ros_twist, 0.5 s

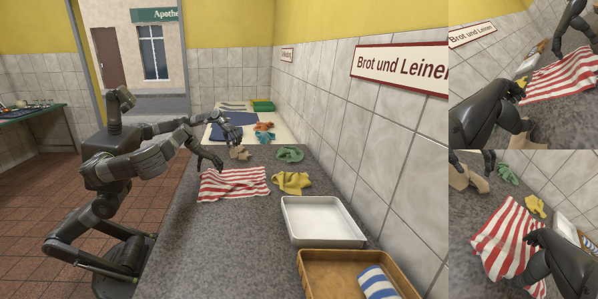R 504 -63 80, 1 0 -100, 100 -1 1, 89, tips 15 -5 124, 21 99 126, 3 98 126, -12 99 122, -27 98 106. L 628 168 105, 20 -36 -91, -45 79 -41, 50, tips 15 -14 125, 21 -79 125, 4 -79 125, -13 -80 122, -28 -81 109. Base. Camera 564 -1005 604, 1 91 -41, 100 -3 -3

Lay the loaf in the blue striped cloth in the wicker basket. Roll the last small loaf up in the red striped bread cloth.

right_twist: {linear: {x: -0.014, y: -0.002, z: -0.021}, angular: {x: 0.00, y: -0.01, z: -0.04}}
right_gripper: {position: 0.090}
right_thumb: {thumb_x: 0.000, thumb_y: 0.000, thumb_z: 0.000}
right_index: {index_x: 0.000, index_y: 0.000, index_z: 0.000}
right_middle: {middle_x: 0.000, middle_y: 0.000, middle_z: 0.000}
right_ring: {ring_x: 0.000, ring_y: 0.000, ring_z: 0.000}
right_little: {little_x: 0.000, little_y: 0.000, little_z: 0.000}
left_twist: {linear: {x: 0.000, y: 0.000, z: 0.000}, angular: {x: 0.00, y: 0.00, z: 0.00}}
left_gripper: {position: 0.051}
left_thumb: {thumb_x: 0.000, thumb_y: 0.000, thumb_z: 0.000}
left_index: {index_x: 0.000, index_y: 0.000, index_z: 0.000}
left_middle: {middle_x: 0.000, middle_y: 0.000, middle_z: 0.000}
left_ring: {ring_x: 0.000, ring_y: 0.000, ring_z: 0.000}
left_little: {little_x: 0.000, little_y: 0.000, little_z: 0.000}
cmd_vel: {linear: {x: 0.000, y: 0.000}, angular: {z: 0.000}}
